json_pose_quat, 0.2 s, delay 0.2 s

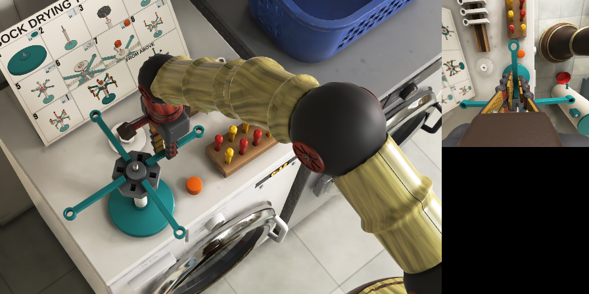R 639 -72 229, 0 0 -100, -96 27 0, 11. Base. Camera 253 343 1496, 22 -35 -91, -78 -62 5
{"arm": {"position": [0.639, -0.072, 0.229], "rotation": [0.003, 0.602, -0.798, 0.000], "gripper": 0.011}, "base": [0.000, 0.000, 0.000]}

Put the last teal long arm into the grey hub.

{"arm": {"position": [0.638, -0.072, 0.227], "rotation": [0.002, 0.603, -0.798, 0.001], "gripper": 0.000}}
